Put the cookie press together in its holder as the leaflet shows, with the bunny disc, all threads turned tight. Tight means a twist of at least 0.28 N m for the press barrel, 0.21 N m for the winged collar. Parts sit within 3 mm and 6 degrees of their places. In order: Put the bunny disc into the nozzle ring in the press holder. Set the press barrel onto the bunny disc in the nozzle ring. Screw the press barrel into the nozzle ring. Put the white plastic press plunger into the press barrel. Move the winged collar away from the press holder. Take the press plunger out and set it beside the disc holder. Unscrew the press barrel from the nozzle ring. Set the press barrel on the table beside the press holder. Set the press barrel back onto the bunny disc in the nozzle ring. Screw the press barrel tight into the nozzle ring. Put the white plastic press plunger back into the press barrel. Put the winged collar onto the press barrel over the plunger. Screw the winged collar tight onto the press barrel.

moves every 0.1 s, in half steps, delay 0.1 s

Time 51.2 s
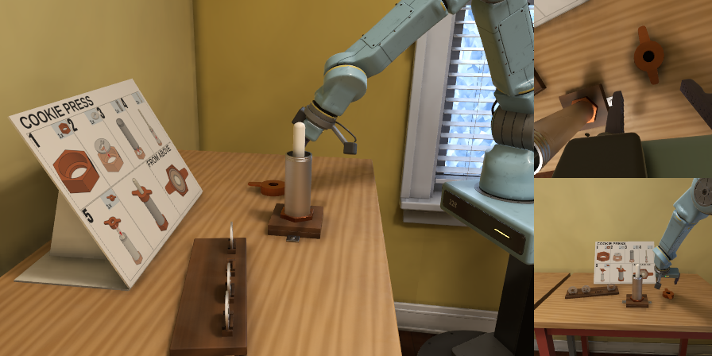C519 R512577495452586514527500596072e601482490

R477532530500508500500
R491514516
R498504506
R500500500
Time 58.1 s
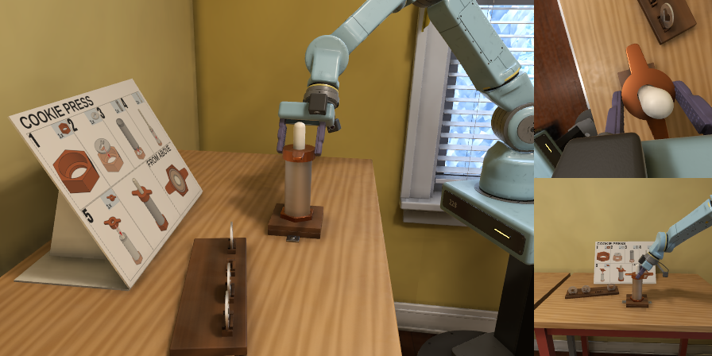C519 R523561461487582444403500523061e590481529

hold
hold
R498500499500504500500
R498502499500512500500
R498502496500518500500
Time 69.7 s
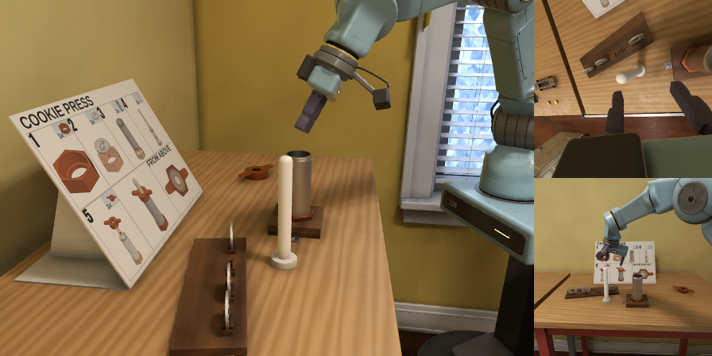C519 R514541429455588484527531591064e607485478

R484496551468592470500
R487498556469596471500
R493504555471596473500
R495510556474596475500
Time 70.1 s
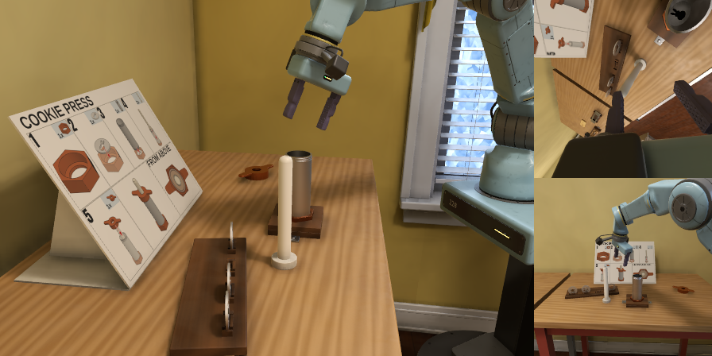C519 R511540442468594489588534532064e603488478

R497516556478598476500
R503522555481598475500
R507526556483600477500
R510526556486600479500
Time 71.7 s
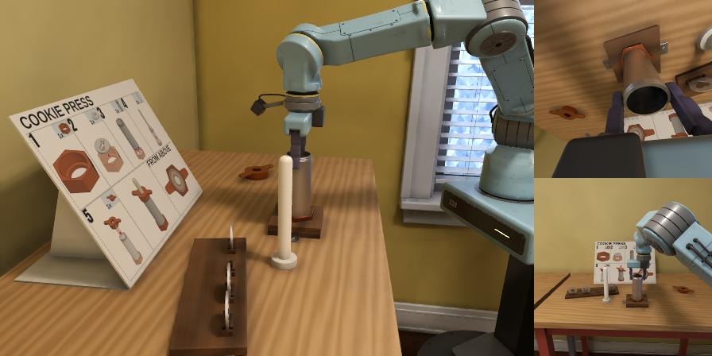C519 R517568470500600500479500402051e598503465

R500506497500500500490
R500506497500500500490
R500506497500500500490
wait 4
R498506499500492500500
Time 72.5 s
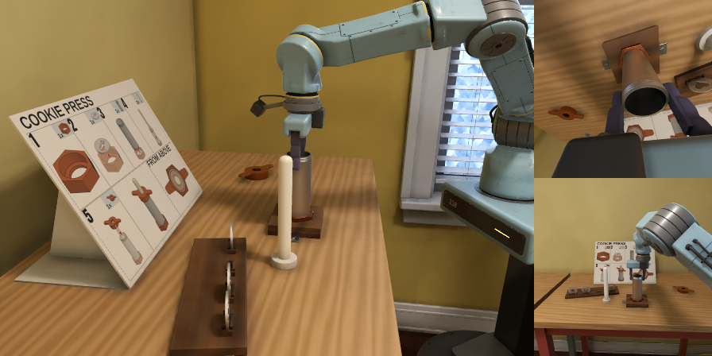C519 R517568470500600500479500402050e598503465

R496506499500482500500
R493506500500472500500
R491506498500462500500
R490504497500452500500
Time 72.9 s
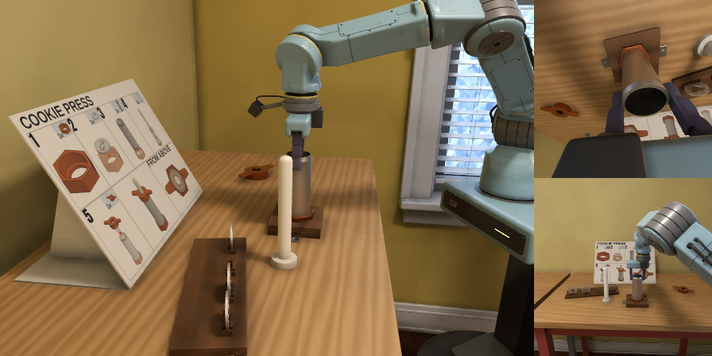C519 R517568470500600500490500401050e597502466

R488504496500438500500
R483504492501414498500
R480506490501394498500
R481506485501386498500
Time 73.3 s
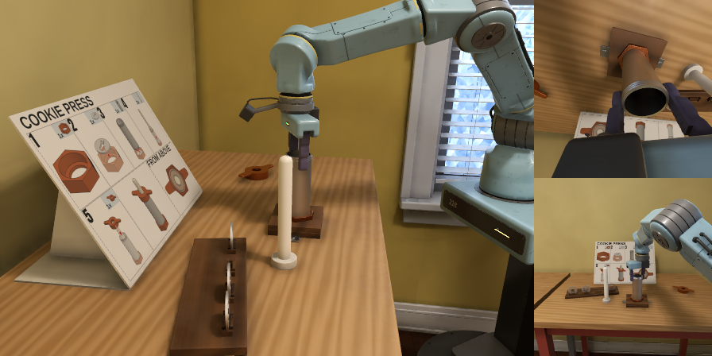C519 R514568469500600500536500407049e594500471

R483506482501384498500
R489506479503384500500
R493506477502384501500
R497508475500382500500
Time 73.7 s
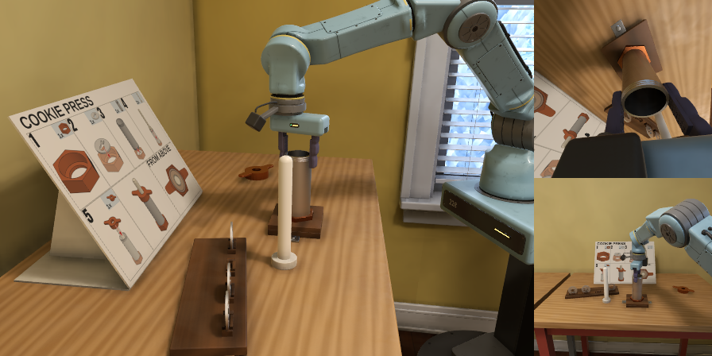C519 R510567465500600500594500466049e589499478

R501508476500382500500
R507508478502382501500
R511508479500382500500
R515508484500380500500
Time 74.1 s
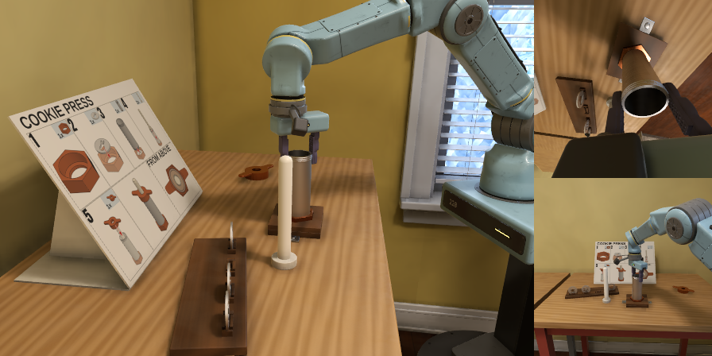C519 R511567460500600500587500550049e587498483

R518508486500384500500
R520508493500382500500
R522510497500382500500
R520510503500382500500
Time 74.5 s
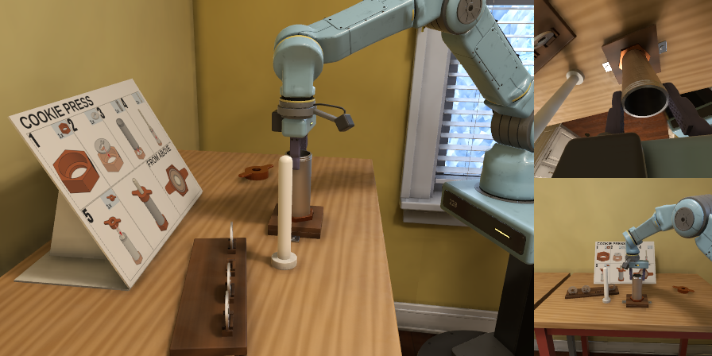C519 R515567457500600500517500599049e587494488

R520510507500382500500
R519510512500382500500
R515510517500382500500
R511510519500384500500
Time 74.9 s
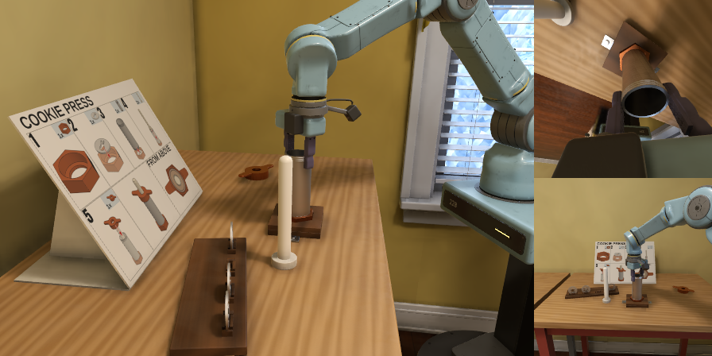C519 R520567459500600500435500576049e588489496

R507512520500388500500
R501512521500388500500
R497512520501390498500
R493512520501392498500
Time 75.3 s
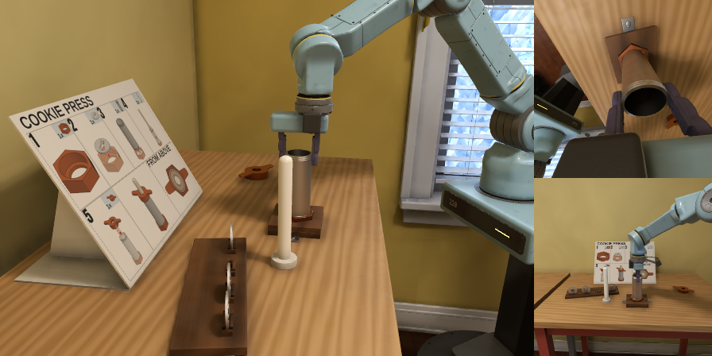C519 R522566463500600500400500503049e587487504

R491512518500394500500
R486512515500394500500
R483512512501394498500
R483512509501400498500
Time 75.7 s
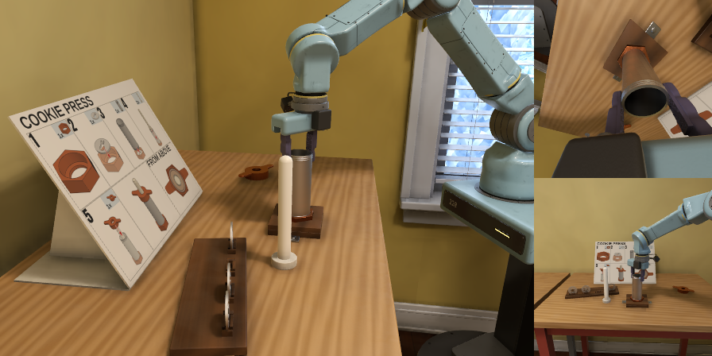C519 R520566468499600500428499431049e584488511

R484514505500412500500
R486514502501428498500
R490512500501446498500
R494514498501464498514
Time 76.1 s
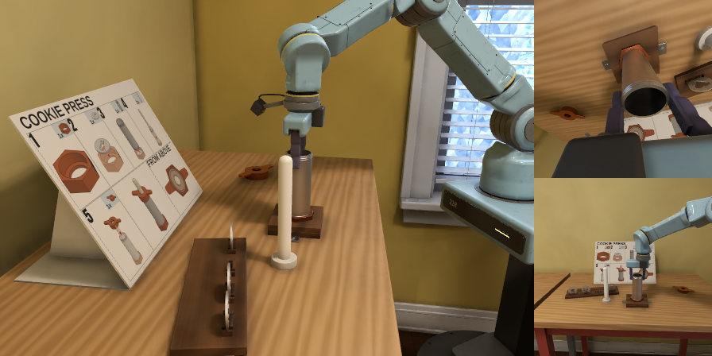C519 R517566470500600500483500401049e580491516

R497512498501480498500
hold
R500502500
hold
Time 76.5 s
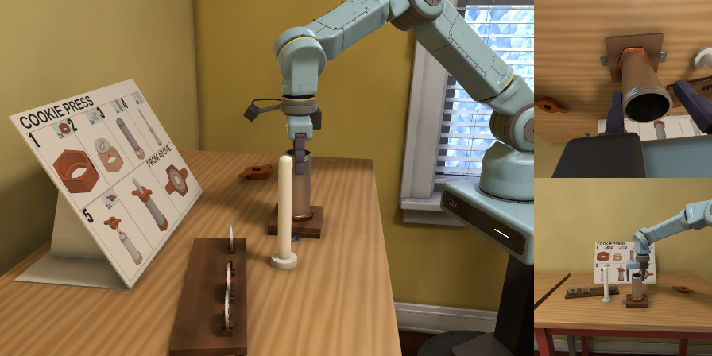C519 R516568470500600500500500400064e578493516

hold
R500500507
R500498513500504500500
R506498509499526502500
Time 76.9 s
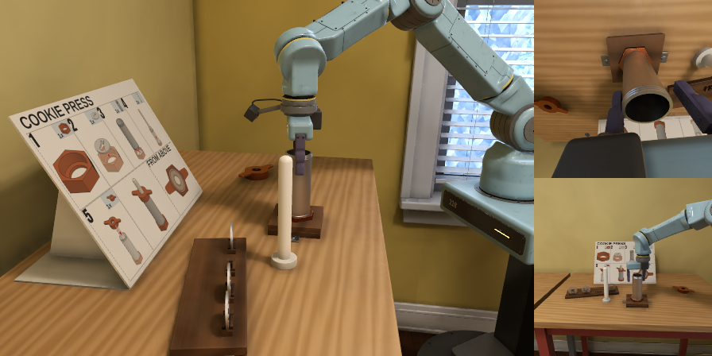C519 R516568470500600500500500400064e578493516

R514500501499550502500
R520500493500574500500
R523500490500594500500
R524500485502600501500
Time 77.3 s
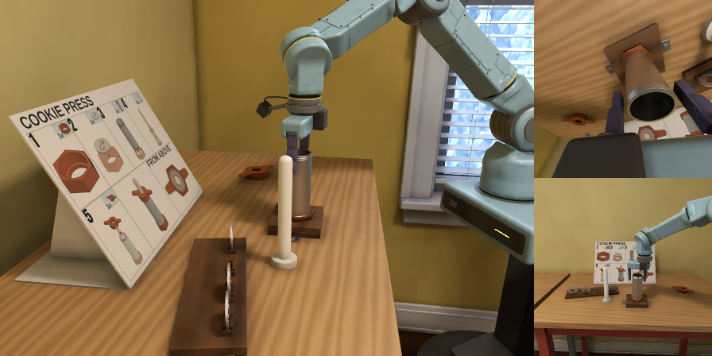C519 R519568470500600500458500409064e581490516

R521498483502600501500
R515498477500602500500
R512500474500606500500
R506500472500604500500
